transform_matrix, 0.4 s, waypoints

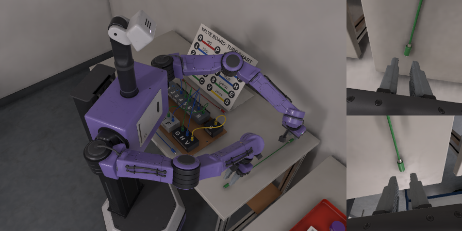R 476 15 882, -20 -34 -92, 86 -51 0, 23. L 681 361 883, 20 34 -92, -86 51 0, 23. Base. Camera 542 -661 2045, -28 59 -76, 91 41 -2
right matrix: 0.469 0.861 -0.198 0.476 0.792 -0.509 -0.336 0.015 -0.390 0.001 -0.921 0.882; gripper: 0.023
left matrix: -0.465 -0.862 0.203 0.681 -0.793 0.507 0.337 0.361 -0.393 -0.004 -0.919 0.883; gripper: 0.023
base: 0.000 0.000 0.000

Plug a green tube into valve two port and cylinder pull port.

right matrix: 0.458 0.868 -0.193 0.474 0.799 -0.497 -0.339 0.019 -0.390 0.001 -0.921 0.836
left matrix: -0.498 -0.841 0.213 0.676 -0.771 0.541 0.336 0.361 -0.397 0.003 -0.918 0.836
